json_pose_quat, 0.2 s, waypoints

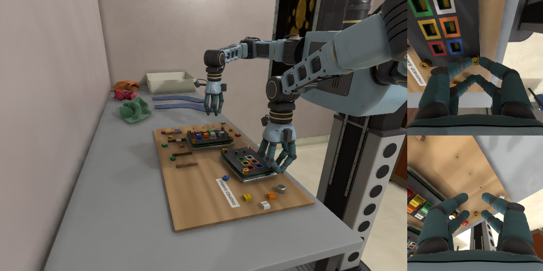R 382 -318 93, 0 0 -100, -62 -78 0, 22, tips 18 -19 131, 19 19 131, -19 19 131, -19 -19 131. L 333 114 53, 0 7 -100, -100 2 0, 8, tips 20 13 130, 19 -12 130, -19 -4 131, -19 6 131. Base. Camera 693 629 403, -25 -89 -39, -96 27 0
{"right": {"position": [0.382, -0.318, 0.093], "rotation": [0.001, -0.944, 0.329, 0.002], "gripper": 0.022, "thumb": [0.018, -0.019, 0.131], "index": [0.019, 0.019, 0.131], "middle": [-0.019, 0.019, 0.131], "ring": [-0.019, -0.019, 0.131]}, "left": {"position": [0.333, 0.114, 0.053], "rotation": [0.024, -0.700, 0.713, 0.025], "gripper": 0.008, "thumb": [0.020, 0.013, 0.130], "index": [0.019, -0.012, 0.130], "middle": [-0.019, -0.004, 0.131], "ring": [-0.019, 0.006, 0.131]}, "base": [0.000, 0.000, 0.000]}

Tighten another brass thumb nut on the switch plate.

{"right": {"thumb": [0.018, -0.020, 0.131]}, "left": {"position": [0.333, 0.114, 0.054], "rotation": [0.023, -0.689, 0.724, 0.022], "gripper": 0.000, "thumb": [0.019, -0.010, 0.118], "index": [0.019, 0.023, 0.106], "middle": [-0.019, 0.031, 0.103], "ring": [-0.019, -0.029, 0.104]}}
